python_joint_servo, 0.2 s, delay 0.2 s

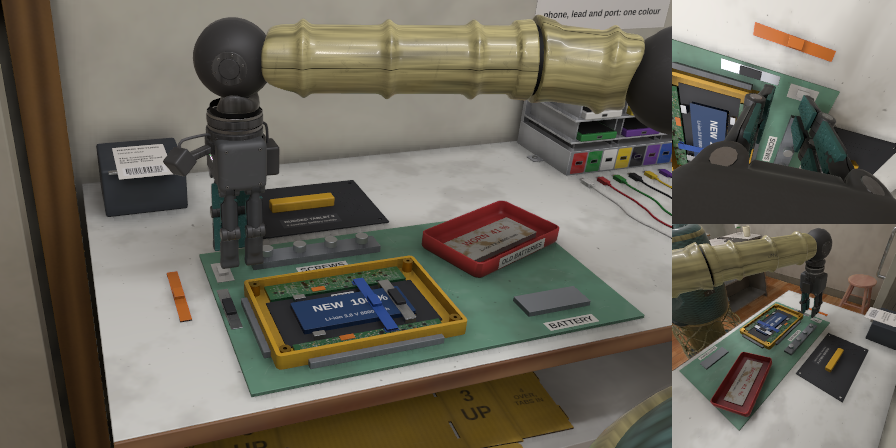R joints 109 15 82 88 -71 -88 -19, 740 123 61, -1 0 -100, 100 1 -1, 34. Torso joints 393. Camera -31 285 513, 82 -31 -47, -33 -94 5
arm.servo_j([1.895, 0.263, 1.433, 1.537, -1.246, -1.534, -0.332])
arm.gripper.move(0.034)
torso.move(0.393)

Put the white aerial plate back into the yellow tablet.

arm.servo_j([1.877, 0.195, 1.424, 1.436, -1.260, -1.524, -0.364])
